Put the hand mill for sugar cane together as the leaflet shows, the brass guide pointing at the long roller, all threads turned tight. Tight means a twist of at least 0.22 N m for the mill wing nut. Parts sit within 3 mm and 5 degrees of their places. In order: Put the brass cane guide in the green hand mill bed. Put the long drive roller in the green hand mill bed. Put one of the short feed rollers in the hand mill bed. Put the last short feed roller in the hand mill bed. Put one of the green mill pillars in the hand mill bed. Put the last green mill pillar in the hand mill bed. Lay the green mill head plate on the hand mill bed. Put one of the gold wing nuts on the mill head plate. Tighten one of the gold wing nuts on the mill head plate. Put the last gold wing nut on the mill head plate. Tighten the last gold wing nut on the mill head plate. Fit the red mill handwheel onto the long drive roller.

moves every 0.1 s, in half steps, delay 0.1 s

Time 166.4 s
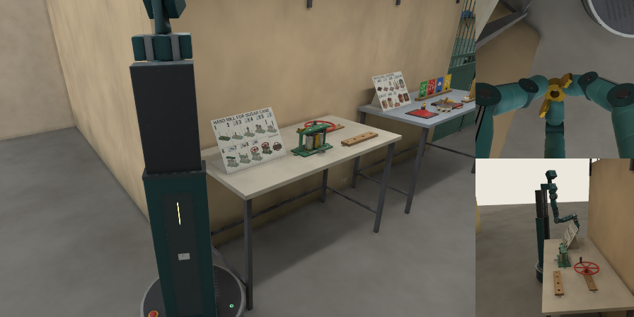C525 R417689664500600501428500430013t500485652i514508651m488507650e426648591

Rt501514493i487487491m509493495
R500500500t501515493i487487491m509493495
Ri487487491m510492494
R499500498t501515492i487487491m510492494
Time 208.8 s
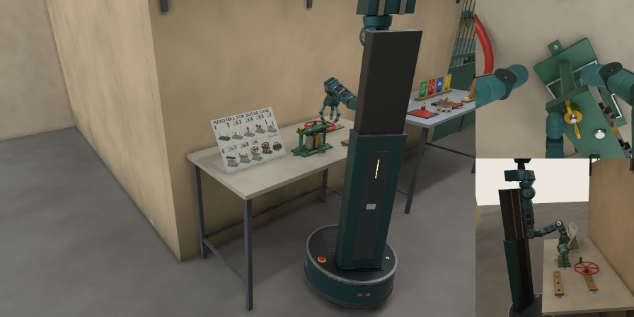C525 R638661736500600500457500410056t500464653i531518653m469518653e662620665

R516500496
R515500494
R511500494
R508500493
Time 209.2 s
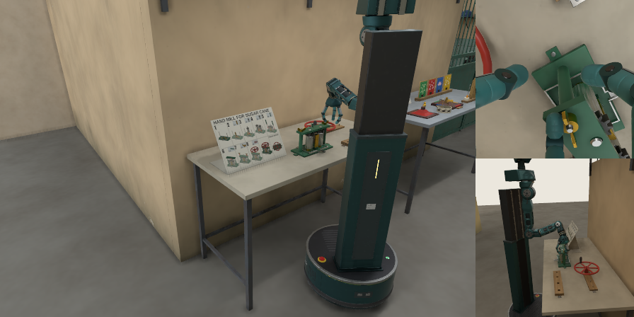C525 R641661735500600500457500410056t500464653i531518653m469518653e663620663

R504500495
hold
hold
R505500493
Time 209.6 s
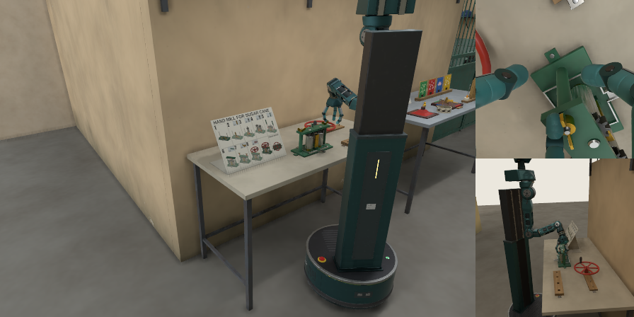C525 R641661734500600500457500410056t500464653i531518653m468518653e664619662

R508500489
R507500487
R505500488m502499499
R504500491500500500500
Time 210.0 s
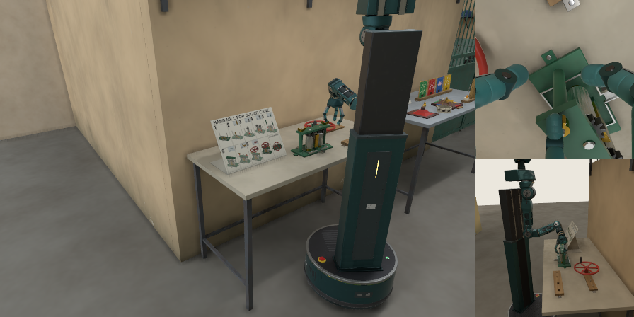C525 R642661732500600500457500410057t500464653i531518653m467519653e664619660

hold
R501500497
Rm502499500
hold
R499498503m502499500
R498492505
